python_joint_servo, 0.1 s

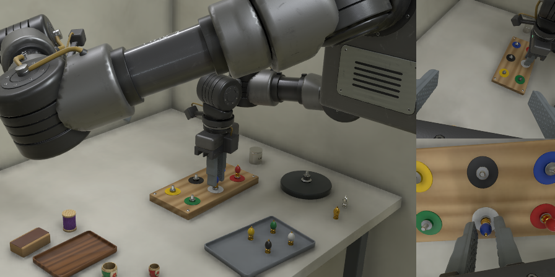R joints 30 -8 -10 60 -71 -93 -105, 522 -73 48, 0 0 -100, 15 -99 0, 21. L joints 57 49 -61 94 -50 8 -133, 590 198 278, 28 -74 -61, -96 -26 -11, 110. Torso joints 882. Base. Camera -351 988 771, 59 -69 -42, -75 -66 3
right.servo_j([0.530, -0.145, -0.167, 1.039, -1.236, -1.617, -1.837])
right.gripper.move(0.021)
left.servo_j([0.988, 0.847, -1.056, 1.637, -0.878, 0.140, -2.317])
left.gripper.move(0.110)
torso.move(0.882)
base.move(0.000, 0.000, 0.000)

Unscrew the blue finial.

right.servo_j([0.530, -0.144, -0.169, 1.037, -1.225, -1.614, -1.828])
left.servo_j([0.989, 0.846, -1.057, 1.634, -0.878, 0.141, -2.318])
